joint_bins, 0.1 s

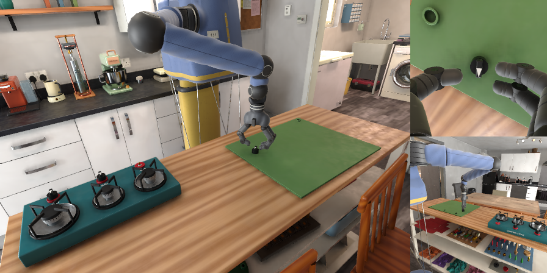R joints 90 39 -112 115 -70 -9 135, 638 -184 46, -1 0 -100, 87 49 -1, 44, tips 0 -34 159, 15 33 160, -15 32 160. Torso joints 830. Base. Camera 1282 -838 584, -76 46 -47, 55 83 -7

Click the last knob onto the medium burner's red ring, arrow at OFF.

127 127 128 127 129 127 128 68 128 129 128 128 124 128 128 125 128 128 128 128 128
